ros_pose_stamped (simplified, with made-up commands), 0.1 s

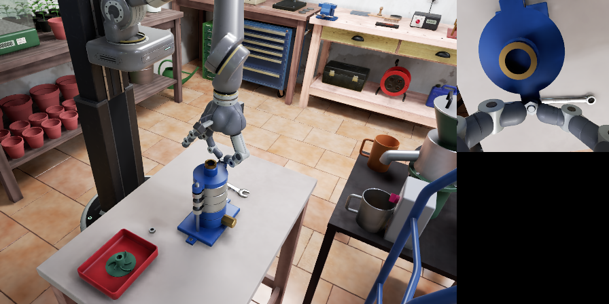R 594 -296 182, 0 0 -100, -95 31 0, 10, tips 0 -19 158, 30 118 163, 0 14 160, -30 119 162. Camera 889 -948 713, -32 75 -58, 90 42 5
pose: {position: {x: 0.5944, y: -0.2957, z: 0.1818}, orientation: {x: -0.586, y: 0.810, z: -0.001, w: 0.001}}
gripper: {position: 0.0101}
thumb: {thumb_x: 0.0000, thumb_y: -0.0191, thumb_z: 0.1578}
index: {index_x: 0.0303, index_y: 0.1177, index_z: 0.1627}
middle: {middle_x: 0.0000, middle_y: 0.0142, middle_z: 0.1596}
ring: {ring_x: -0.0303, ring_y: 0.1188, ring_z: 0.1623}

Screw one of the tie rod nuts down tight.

pose: {position: {x: 0.5944, y: -0.2953, z: 0.1807}, orientation: {x: -0.385, y: 0.923, z: -0.001, w: 0.001}}
gripper: {position: 0.0000}
thumb: {thumb_x: 0.0000, thumb_y: -0.0136, thumb_z: 0.1557}
index: {index_x: 0.0303, index_y: 0.1121, index_z: 0.1663}
middle: {middle_x: 0.0000, middle_y: 0.0068, middle_z: 0.1561}
ring: {ring_x: -0.0303, ring_y: 0.1172, ring_z: 0.1628}
